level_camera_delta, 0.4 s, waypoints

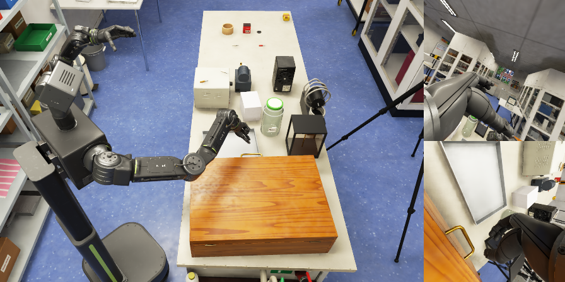R 157 1158 1024, 66 66 -37, -1 50 87, 24, tips 12 21 104, 20 58 106, 5 58 105, -8 34 55, -18 33 50. L -356 693 1145, 73 18 -66, -67 37 -65, 81, tips 13 10 103, 18 -89 104, 3 -89 105, -11 -90 102, -24 -88 86. Camera 1368, -1 75 66, 100 1 0

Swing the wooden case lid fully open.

R514574466500500500501t500500500i500500500m500500500l500501499 L500500500500500500500
